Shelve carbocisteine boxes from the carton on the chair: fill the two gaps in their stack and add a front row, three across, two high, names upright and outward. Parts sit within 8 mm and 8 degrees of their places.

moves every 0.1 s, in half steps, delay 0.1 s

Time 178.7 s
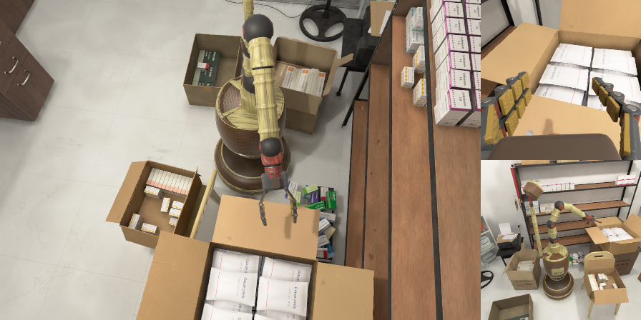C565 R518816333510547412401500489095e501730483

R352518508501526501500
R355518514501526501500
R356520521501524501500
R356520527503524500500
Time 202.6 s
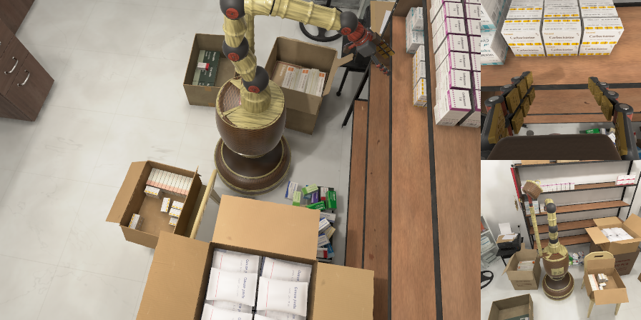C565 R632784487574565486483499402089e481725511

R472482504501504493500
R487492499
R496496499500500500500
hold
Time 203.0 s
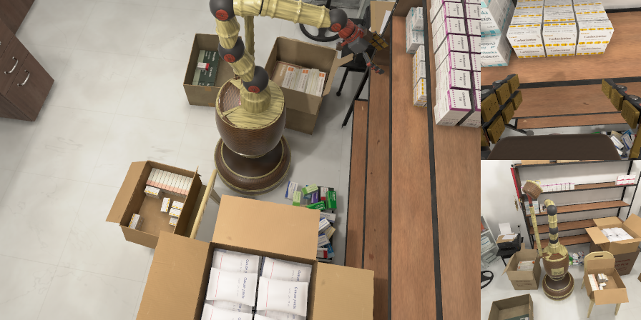C565 R627781488577562484480500402124e471727512

hold
hold
hold
hold
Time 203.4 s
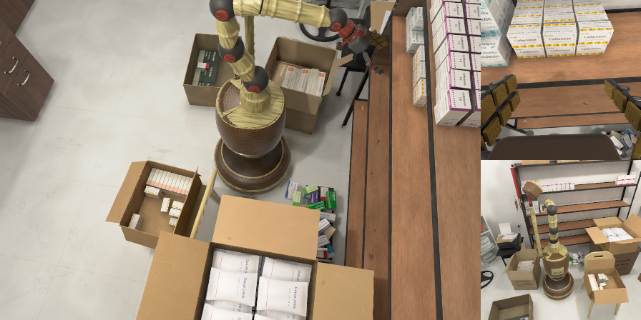C565 R627781488577562484480500402125e471727512

hold
hold
hold
hold
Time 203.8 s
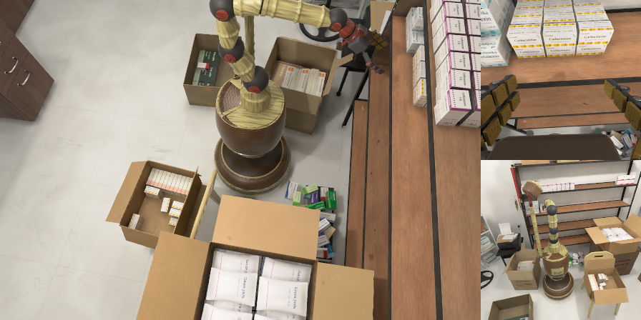C565 R627781488577562484480500402125e471727512

hold
hold
hold
hold
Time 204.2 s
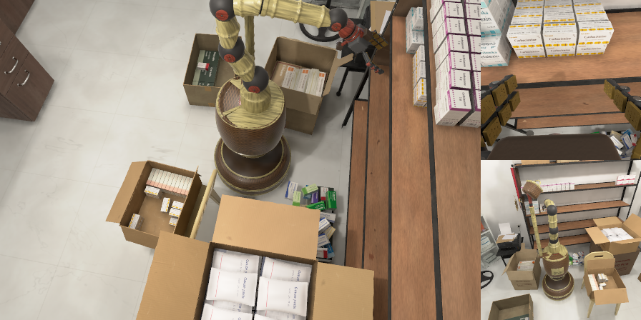C565 R627781488577562484480500402125e471727512

done
